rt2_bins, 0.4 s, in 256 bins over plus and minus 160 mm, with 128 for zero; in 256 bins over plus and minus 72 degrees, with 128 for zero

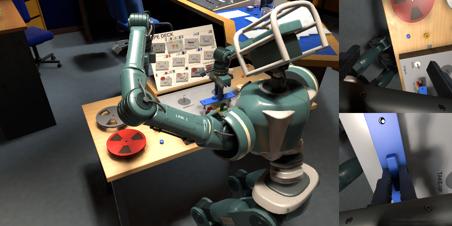R 336 -94 161, 0 -1 -100, 96 -27 0, 13. L 369 299 374, 0 0 -100, 76 -65 -1, 110. Base. Camera -332 768 838, 62 -52 -59, -65 -76 -2

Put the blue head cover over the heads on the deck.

0 128 128 126 128 128 128 255 128 128 128 128 128 128 0 128 128 128
